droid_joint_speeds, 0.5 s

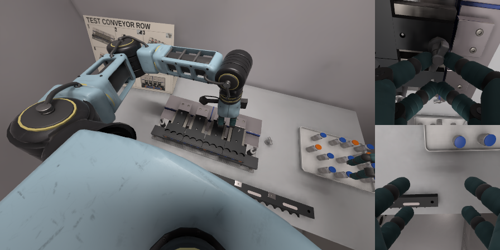R joints 113 87 -103 120 -84 98 -68, 381 -369 195, 0 0 -100, 20 -98 0, 56, tips 19 -36 131, 19 36 131, -19 36 131, -19 -36 131. L joints 75 33 -77 121 -102 89 104, 373 20 133, 7 -19 -98, 95 31 1, 8, tips 19 12 130, 19 -12 131, -19 -5 130, -19 5 130. Torso joints 690. Base. Camera 106 31 549, 38 23 -90, 52 -86 0

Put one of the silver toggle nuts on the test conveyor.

[0.00, 0.00, 0.00, 0.00, 0.00, 0.00, 0.00, 0.50, 0.000, 0.000, 0.000, 0.000, 0.000, 0.000, 0.000, 0.000, 0.000, 0.000, 0.000, 0.000, -0.03, 0.01, -0.03, 0.00, -0.05, -0.03, -0.01, 1.00, 0.000, 0.000, 0.000, 0.000, 0.000, 0.000, 0.000, 0.000, 0.000, 0.000, 0.000, 0.000, 0.000, 0.000, 0.000, 0.000]
